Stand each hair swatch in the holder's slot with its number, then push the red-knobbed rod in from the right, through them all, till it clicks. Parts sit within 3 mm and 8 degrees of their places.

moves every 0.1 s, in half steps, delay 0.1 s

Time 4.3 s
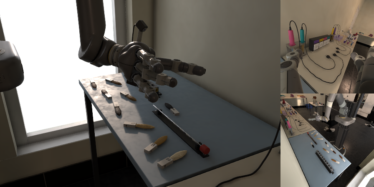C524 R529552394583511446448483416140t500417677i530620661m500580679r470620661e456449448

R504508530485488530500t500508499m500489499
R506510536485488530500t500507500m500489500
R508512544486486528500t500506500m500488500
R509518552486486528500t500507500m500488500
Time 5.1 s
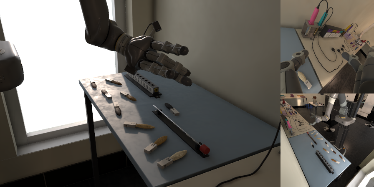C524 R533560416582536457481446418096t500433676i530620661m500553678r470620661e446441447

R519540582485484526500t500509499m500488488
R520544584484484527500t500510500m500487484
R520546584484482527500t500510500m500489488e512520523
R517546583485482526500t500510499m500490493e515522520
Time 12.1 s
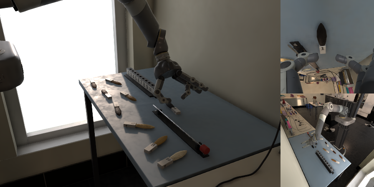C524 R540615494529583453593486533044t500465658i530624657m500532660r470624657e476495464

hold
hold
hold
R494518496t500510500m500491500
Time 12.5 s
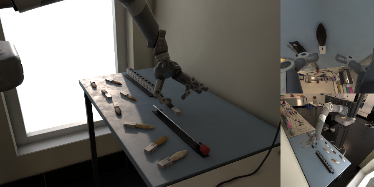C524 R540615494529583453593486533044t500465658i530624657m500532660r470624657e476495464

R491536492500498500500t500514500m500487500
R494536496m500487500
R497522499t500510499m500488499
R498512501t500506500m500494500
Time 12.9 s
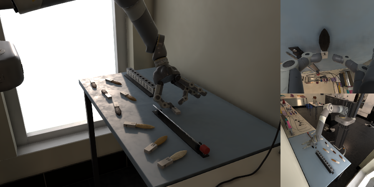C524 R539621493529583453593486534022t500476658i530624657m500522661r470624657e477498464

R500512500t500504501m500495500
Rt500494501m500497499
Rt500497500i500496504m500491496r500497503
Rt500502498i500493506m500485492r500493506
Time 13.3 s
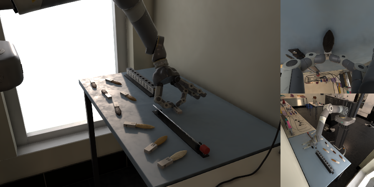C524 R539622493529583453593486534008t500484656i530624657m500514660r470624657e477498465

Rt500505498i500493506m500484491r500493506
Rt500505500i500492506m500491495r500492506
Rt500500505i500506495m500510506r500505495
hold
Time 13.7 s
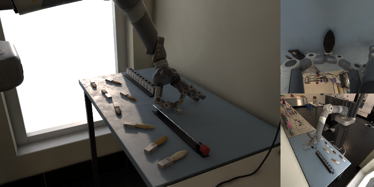C524 R539622493529583453593486534000t500485653i530617663m500503654r470617663e477499465

Rr500508493
Rt500497505m500505502
R502502499
Rt500496505m500503501
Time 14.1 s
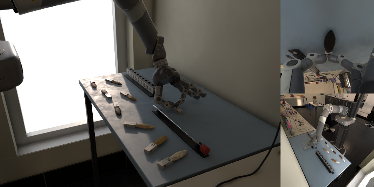C524 R539622493529583453593486534002t500486655i530624657m500512659r470624657e477498465

Rt500496505
R499504498t500496505m500500501
Rt500495505m500499500
R501506497m500499500
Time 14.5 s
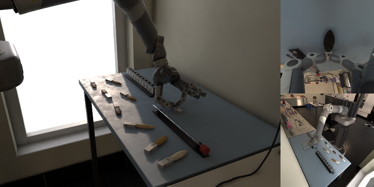C524 R539621493529583453593486534006t500486657i530624657m500514660r470624657e477498465

hold
R501502496t500486505m500507500
R500494494t500476504m500516499
R502478493t500473502m500517500
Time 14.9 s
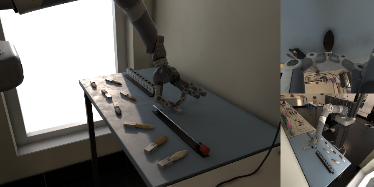C524 R539621493529583453593486534008t500484658i530624657m500515660r470624657e477498465

R503452497t500486498
R500448500t500497497
R498472501t500503498
hold
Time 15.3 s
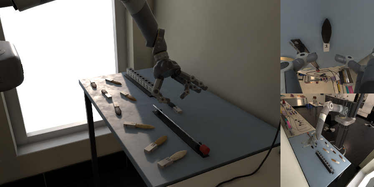C524 R539613492530583453593486534045t500462659i530624657m500531660r470624657e476491463

Rt500502500
hold
hold
R509482508501506508500
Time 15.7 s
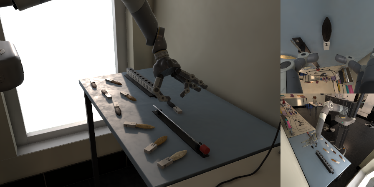C524 R539612492529583453593486534043t500465658i530624657m500531660r470624657e476491463

R515472514502510518500
R513496508503508514500
R506528500
R499538498499494490500
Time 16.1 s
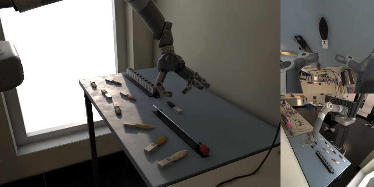C524 R541609494520586453596494529043t500465658i530625657m500531660r470624657e478495462

R497530499497486480500
R496516499497488486500
hold
hold
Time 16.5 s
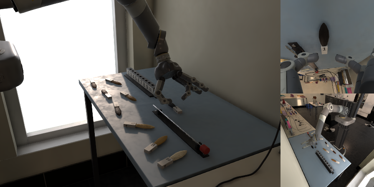C524 R541616494530583453593486535043t500465658i530625657m500531660r470624657e476496464

hold
hold
R498518501t500506500m500496500
R500536500t500514500m500488500
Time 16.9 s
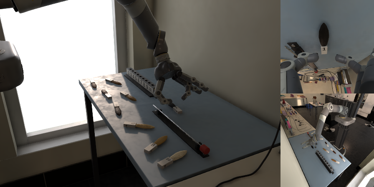C524 R541616494530583453592486536043t500465658i530625657m500531660r470624657e476496464

R500536500m500488500
R499522498t500511500m500488500
R499510498t500508499m500494499
R500504500t500506499m500495499
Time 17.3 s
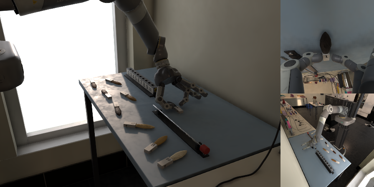C524 R541623494530583453593486535019t500478659i530625657m500520660r470624657e477501465

R500502500t500496498m500497498r500500501
Rt500496498i500497502m500494497r500496503
Rt500500498i500495504m500490497r500494505
Ri500495504m500493498r500493506
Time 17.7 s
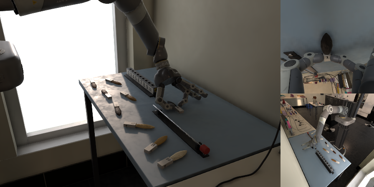C524 R541623494530583453592486536015t500478657i530624658m500517659r470624657e477501465

Rt500504499i500492506r500495504
R500502500t500505498i500492506m500493497r500494505
Rt500506498i500492506m500492497r500492506
Ri500493504m500491496r500492505
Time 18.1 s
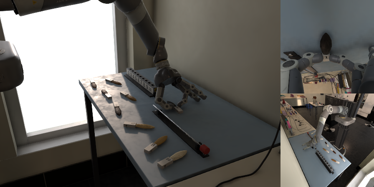C524 R541623494530583453592486536014t500477657i530615664m500515660r470616664e477501465

Rt500507498i500494504m500490496
Rt500507497i500495503m500489495r500495503
Ri500495503m500488494r500497502
Rt500508496i500494504m500487493r500496503
R499502498500500500500i500493504m500486493r500495503
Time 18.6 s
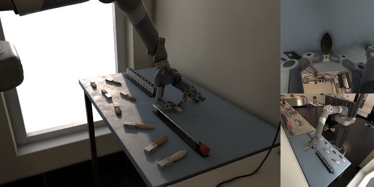C524 R541623494531583453592486536014t500478658i530609668m500515660r470607670e477501465

Rt500509496i500492505r500495503
Ri500492505m500485492r500495503
Rt500510495i500507495r500509495
Ri500510493r500510494
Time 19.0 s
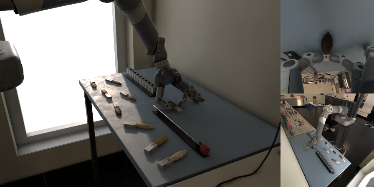C524 R541623494531583454592485536013t500478658i530607670m500514660r470602673e477500465

Rr500510494
R500504500i500510493r500510493
Ri500509492r500510493
Ri500509493
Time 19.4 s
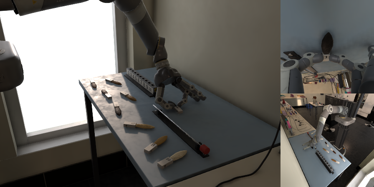C524 R541623494531583454592486536013t500478658i530617663m500514660r470614666e477501465

hold
Rr500504497
hold
hold
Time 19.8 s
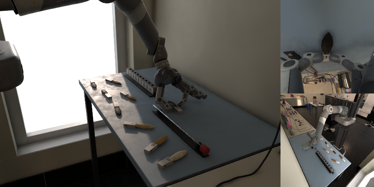C524 R541623494531583453592486536013t500478658i530626656m500514660r470619662e477501465

R500492500
R500480500502502499500
R497472503512506492500
R491470509522512484500
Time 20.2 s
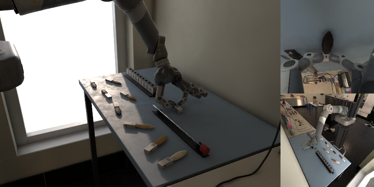C524 R541621494531583454593486535012t500478658i530625657m500514660r470623659e477499465

R487466519526514483500
R482466529528514484500
R477466539528514484500
R472464547528512484500
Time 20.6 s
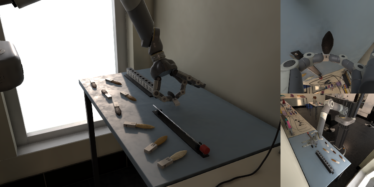C524 R538614499537587467592468521012t500478658i530625657m500514660r470623659e474485462

R466466556529512486500e463446516
R464466563529514486500e461454521
R462468570529514486500
R459470575532512487500
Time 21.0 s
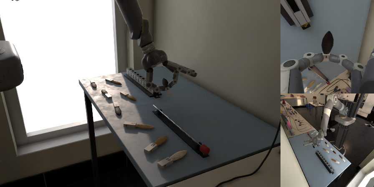C524 R531606511545588482589455503012t500478658i530625657m500514660r470623659e467474465

R456472578532512487500
R453476581530514488500
R452480583530514490500
R453480587532514489500
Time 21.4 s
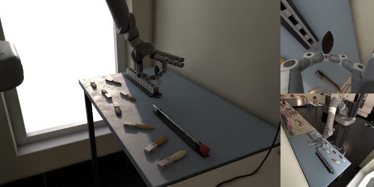C524 R522600529552585498584448482012t500478658i530625657m500514660r470623659e457467471

R453482587530514490500
R449486589530514490500
R451490586532514487500
R453490585532512487500
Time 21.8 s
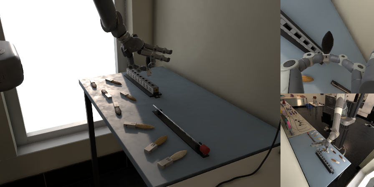C524 R511596549559580512576449460012t500478658i530625657m500514660r470623659e446466481

R453492585530512488500
R453494581530514488500
R454498578532514487500
R458500575531514485500
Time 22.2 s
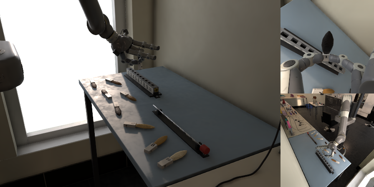C524 R500594568567570522567455441012t500478658i530625657m500514660r470623659e434471491

R460500570531514485500
R463502565530512484500
R468504557530512484500
R472508549530512484500
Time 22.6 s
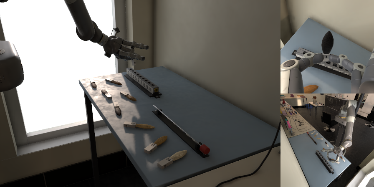C524 R491594584577557530555464425012t500478658i530625657m500514660r470623659e422480501

R478508541530512482500
R482510534530510482500
R489512523530510482500
R494514515528510482500
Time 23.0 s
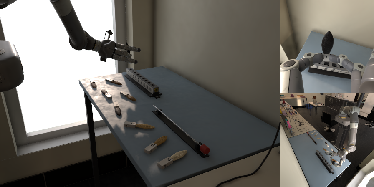C524 R486595594586539533544477413012t500478658i530625657m500514660r470623659e413494507

R500508506517506488500
hold
hold
R499500498
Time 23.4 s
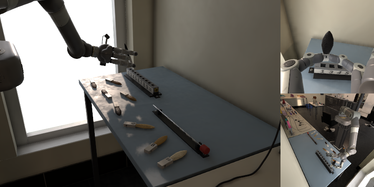C524 R486597596590527533538485409012t500478658i530625657m500514660r470623659e408503510

hold
R500500500502500499500
hold
hold
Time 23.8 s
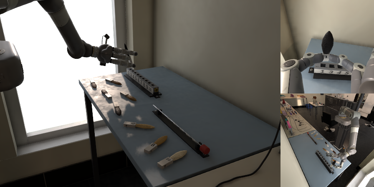C524 R486597596590527534538486409012t500478658i530625657m500514660r470623659e408503510

R498520501497502499500
R498540501497506497500
R498540501
R498524501
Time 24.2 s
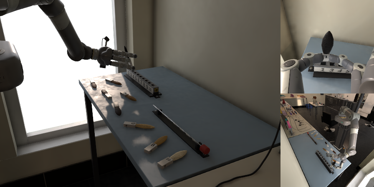C524 R486601596591526531536484408012t500478658i530625657m500514660r470623659e408509511

R500512500
R500508500
R498508501
R496502501
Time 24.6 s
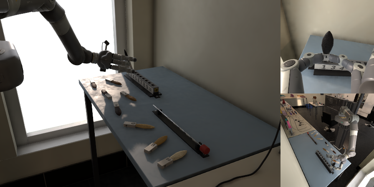C524 R485605596592526531535484408012t500478658i530625657m500514660r470623659e408513511

R496502499501500504500
R500500500501500510500
R506498500503500520500
R510498499502500531500
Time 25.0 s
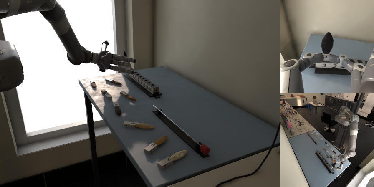C524 R485606596591529531536486408012t500478658i530625657m500514660r470623659e409512511

R512498498501500534500
R512500498500498532500
R508504499498498526500
R504506499496496520500
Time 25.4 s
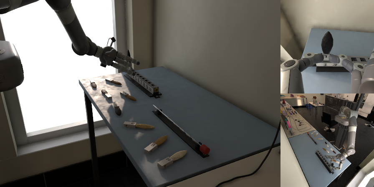C524 R487606596582548532538495408012t500478658i530625657m500514660r470623659e417501508

R503510497494494521500
R503510497491492524500
R501510497491492528500
R501508497492492526500
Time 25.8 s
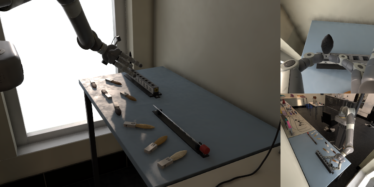C524 R487609596571562532543498410012t500478658i530625657m500514660r470623659e425496505

R501504497495494516500
hold
R499502498
hold
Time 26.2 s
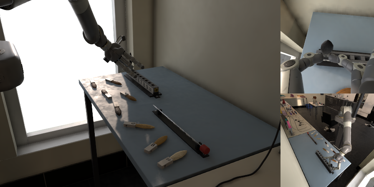C524 R487610596562572532546500411012t500478658i530625657m500514660r470623659e432494502

Rt500507496i500503497m500489494r500503497
R499502498t500503499i500501499m500496498r500501499
R499504498t500499500i500500501m500501500r500499500
Rt500498500m500502500r500499501
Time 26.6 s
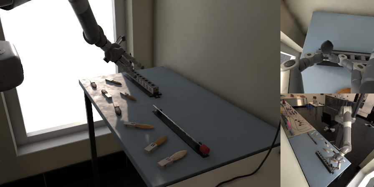C524 R487610596561572532546500411012t500478659i530625657m500514660r470624657e432494502

Rt500496500m500504500r500499501
Rt500495500m500505500
Rt500498500m500507500r500501500
Rt500500499i500501500m500505500
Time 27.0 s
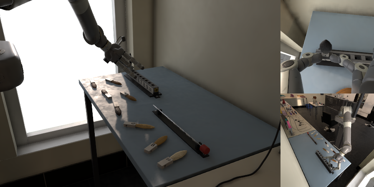C524 R487611596561572532546500411020t500474658i530624657m500518660r470623659e432494502

Rr500501499
R497498499t500499500m500504500
R492498496t500491500m500511500r500502498
R487498494
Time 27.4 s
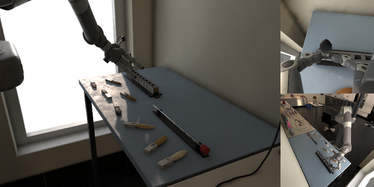C524 R487611595561572532546500411025t500474658i530625657m500523660r470622660e432494502

R478494491
R472488484501502502500
R473482469505510509500
R480478452508518518500
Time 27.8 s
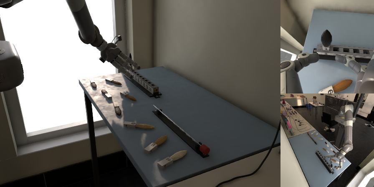C524 R481609592561573532545501411043t500466657i530625657m500532660r470622659e429490502

R488478432508522525500r500503497
R493480416509526527500
R494486407511526526500
R496490404510526524500
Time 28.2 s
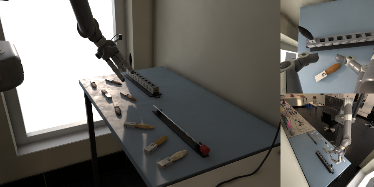C524 R479604576552580528527515405043t500465658i530625657m500532660r470622659e432476495

R498494404510526524500
R498496404510526524500
R498498406510526524500
R498502410510526524500
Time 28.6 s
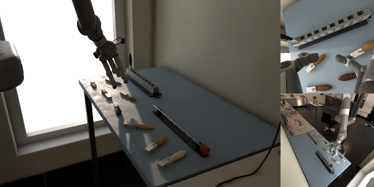C524 R478603555543587526505527404044t500465658i530625657m500532660r470622659e435462485

R498504417511526526500
R499506420511526526500
R500506424510524524500
R499508429508524525500
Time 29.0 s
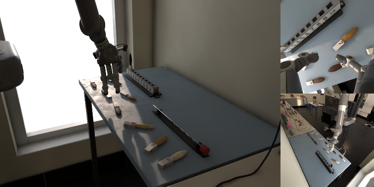C524 R477604537531591527480534408044t500465658i530625657m500532660r470622659e438455476

R499510433509526527500
R500510437511526526500
R499510439508524525500
R500510443508522525500
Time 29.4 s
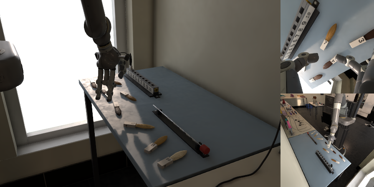C524 R477605523519594528456534417044t500465658i530625657m500532660r470622659e447452464

R498512450509524527500
R501514451509524527500
R501512458509524527500
R497512461509524527500
